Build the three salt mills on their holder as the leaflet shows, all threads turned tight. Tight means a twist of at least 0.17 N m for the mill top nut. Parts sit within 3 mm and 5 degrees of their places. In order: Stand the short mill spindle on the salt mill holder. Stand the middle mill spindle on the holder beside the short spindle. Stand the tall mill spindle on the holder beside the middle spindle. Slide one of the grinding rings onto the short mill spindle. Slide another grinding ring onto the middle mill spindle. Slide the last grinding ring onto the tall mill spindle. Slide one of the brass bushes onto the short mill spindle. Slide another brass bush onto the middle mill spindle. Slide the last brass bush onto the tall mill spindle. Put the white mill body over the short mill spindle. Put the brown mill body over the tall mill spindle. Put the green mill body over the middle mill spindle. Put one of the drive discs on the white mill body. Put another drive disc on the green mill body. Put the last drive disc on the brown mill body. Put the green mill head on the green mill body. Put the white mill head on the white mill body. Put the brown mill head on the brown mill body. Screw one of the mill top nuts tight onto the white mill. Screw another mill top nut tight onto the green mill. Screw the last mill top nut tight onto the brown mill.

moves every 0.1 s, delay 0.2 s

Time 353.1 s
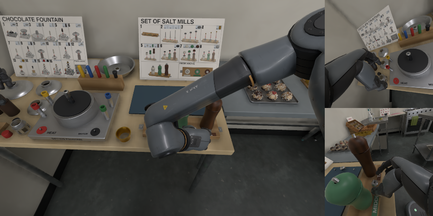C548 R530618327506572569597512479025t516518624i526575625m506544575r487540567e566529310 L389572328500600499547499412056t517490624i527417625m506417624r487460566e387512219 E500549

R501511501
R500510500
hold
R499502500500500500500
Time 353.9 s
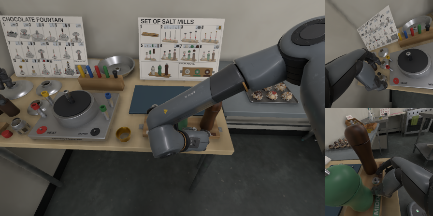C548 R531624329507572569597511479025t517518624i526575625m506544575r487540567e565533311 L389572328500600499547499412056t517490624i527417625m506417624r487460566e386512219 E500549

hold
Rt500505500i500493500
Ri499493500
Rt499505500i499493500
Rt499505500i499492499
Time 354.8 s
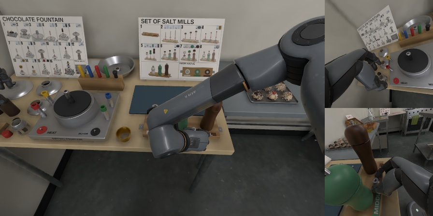C548 R531624329506572569597512479013t518524624i525562625m506544575r487540567e565533311 L390572328500600499547499412056t517490624i527417625m506417624r487460566e387512219 E500549

Rt500515497i499489496m500500497r500500497
R501501500t500519496i499486495
R501494500m500500497r500500497
R501487500i499486495m500500497r500500497
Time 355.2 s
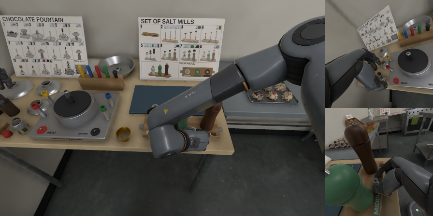C548 R531624329506572569597512479011t518524624i525560624m506544573r487540565e565533311 L390572328500600499547499412056t517490624i527417625m506417624r487460566e387512219 E500549

R500481501498499498500t503514497i499487496m500500497r500500497
R500479500496497497500t504508498i499491497m500500497r500500497
R500475500493494494500t504506499i499492498m500500497r500500497
R500471502491492492500m500500497
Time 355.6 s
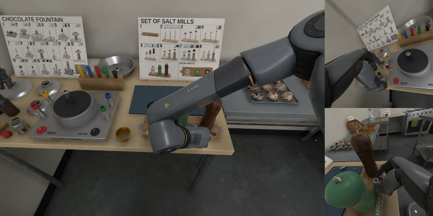C548 R531618329507574567597510480009t515527624i525561625m506544569r487540561e566530310 L389572328500600499547499412056t517490624i527417625m506417624r487460566e386512219 E500549

R499469502489490491500m500500497r500501498e502472490
R500468502488489490500e497465486
R499468502488489489500t502509498i499492497m500501498r500501499e497468486
R498469502488490490500t502511497i499490496r500501499e497470485
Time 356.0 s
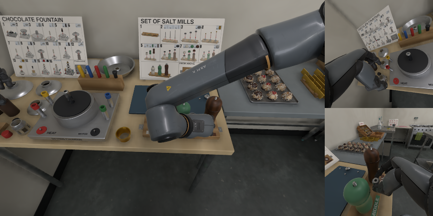C548 R530606329508582557600496493011t517525624i525561625m506544566r487541558e569520306 L389572328500600499547499412056t517490624i527417625m506417624r487460566e386512219 E500549

R498472505488490490500t503512497i499489495r500501499e494472485
R497476509488490490500t502508498i499492497m500500499r500501499e495480488
R494481514488490490500t503508499
R491486518488489490500
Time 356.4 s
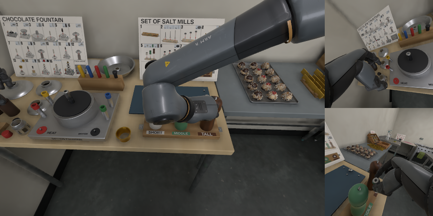C548 R530593331514589543597480510011t517526623i525561625m506545564r487542557e567506300 L389572328500600499547499412056t517490624i527417625m506417624r487460566e386512219 E500549

R489492522488489490500
R488496526489489490500m500500501
R487500528489489490500t502509498
R486503528488489490500t502511497i499490497
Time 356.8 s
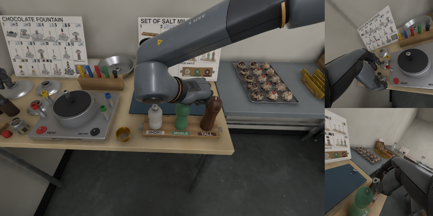C548 R526588338522593528590470530011t518525624i525561625m506545563r486542557e564503299 L389572328500600499547499412056t517490624i527417625m506417624r487460566e386512219 E500549

R487507527488489490500t502513497i499489496m500500499
R487510526489489490500t502514497i499487496
R488513525489489490500t502515496i499485494
R488516524488489490500t503516496i499484494
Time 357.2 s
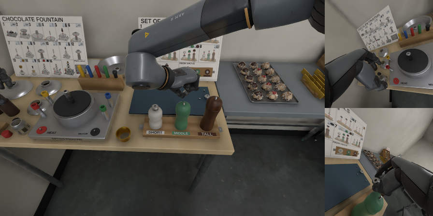C548 R521590350533593515579464550011t518526624i525561625m506545564r486542557e555507302 L389572328500600499547499412056t517490624i527417625m506417624r487460566e387512219 E500549

R488519523488489490500
R489521523489489491500
R489521522489489491500
R488521522489489490500
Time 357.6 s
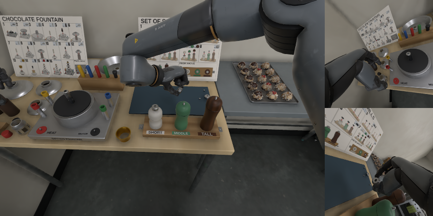C548 R516597360546589505564464568010t517526624i525561625m506545563r486542557e546515305 L389572328500600499547499412056t517490624i527417625m506417624r487460566e387512219 E500549

R488521522488489490500
R489521522488489490500
R489522522489488491500
R489522521489488491500
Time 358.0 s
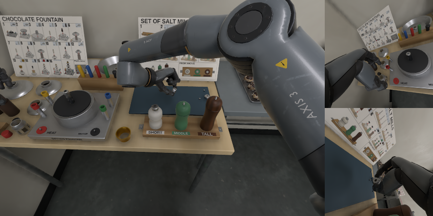C548 R511605370559581497546469583010t517526624i525561625m506545563r486542557e536526308 L389572328500600499547499412056t517490624i527417625m506417624r487460566e387512219 E500549

R490521520489489491500
R490521519490491492500
R493523512494494494500
R497523505498496497500e495527496
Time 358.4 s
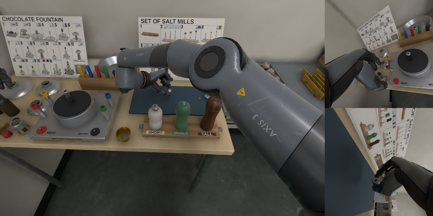C548 R507614379570571494529480594010t517526624i525561625m506545563r486542557e526540307 L389572328500600499547499412056t517490624i527417625m506417624r487460566e387512219 E500549

R500514501
R501505500
Rt503511497i499488496
Rt503507499i499492498
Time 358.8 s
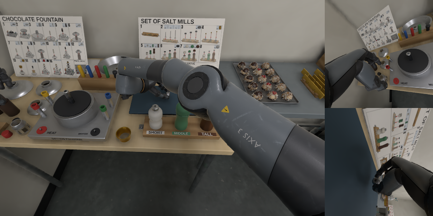C548 R505621381574567494524482596010t517526624i525561625m506545563r486542557e522552305 L389572328500600499547499412056t517490624i527417625m506417624r487460566e387512219 E500549

hold
Rm500500501
R500501500500500501500
R500501501500500503500
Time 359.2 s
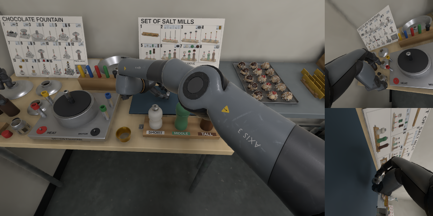C548 R505621381573568495524482596011t519525624i525561625m506545563r486542557e522552305 L390572328500600499547499412056t517490624i527417625m506417624r487460566e387512219 E500549

R499502501500499504500
R499502501500499504500e509498504
R500501501500499504500e509498505
R500502501501499504500e506498504
